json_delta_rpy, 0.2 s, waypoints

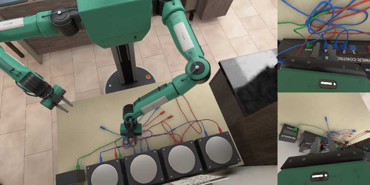R 426 -350 257, 35 36 -86, -72 69 0, 26. L 640 -76 92, 50 -13 -86, 24 97 -1, 26. Base. Camera 801 -32 1098, -40 5 -91, 23 97 -4

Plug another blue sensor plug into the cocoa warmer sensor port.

{"right": {"position": {"x": 0.2, "y": 0.4, "z": -0.1}}, "left": {"position": {"x": -27.4, "y": -11.2, "z": 25.1}, "rotation": {"roll": 0.0, "pitch": 0.6, "yaw": -14.5}}}
